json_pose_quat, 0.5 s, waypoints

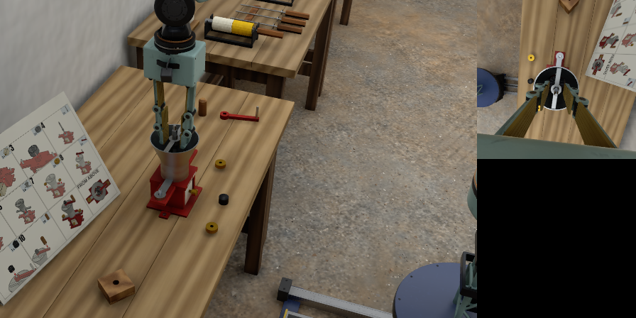R 897 343 205, 0 2 -100, 100 0 0, 40. Camera 446 1470 1078, 20 -77 -61, -95 -29 6
{"arm": {"position": [0.897, 0.343, 0.205], "rotation": [0.009, -0.707, -0.708, -0.008], "gripper": 0.040}}

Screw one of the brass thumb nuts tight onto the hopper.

{"arm": {"position": [0.897, 0.342, 0.245], "rotation": [0.009, -0.707, -0.707, -0.008], "gripper": 0.048}}
